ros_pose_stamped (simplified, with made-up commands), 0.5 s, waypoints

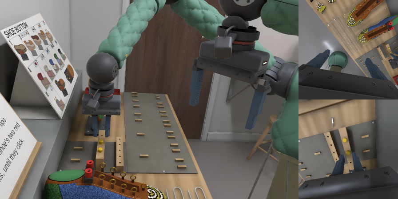R 755 -489 86, -1 0 -100, 76 -66 -1, 25. L 770 -116 317, 0 0 -100, 0 -100 0, 110. Camera 1215 81 524, -70 -59 -40, -67 73 10
right_pose: {position: {x: 0.7553, y: -0.4890, z: 0.0863}, orientation: {x: -0.910, y: -0.415, z: 0.005, w: 0.002}}
right_gripper: {position: 0.0245}
left_pose: {position: {x: 0.7698, y: -0.1155, z: 0.3174}, orientation: {x: -1.000, y: 0.000, z: 0.001, w: 0.002}}
left_gripper: {position: 0.1100}

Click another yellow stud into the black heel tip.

right_pose: {position: {x: 0.7548, y: -0.4881, z: 0.0621}, orientation: {x: -0.910, y: -0.415, z: 0.003, w: 0.002}}
left_pose: {position: {x: 0.7692, y: -0.1153, z: 0.3179}, orientation: {x: -1.000, y: 0.000, z: 0.001, w: 0.001}}
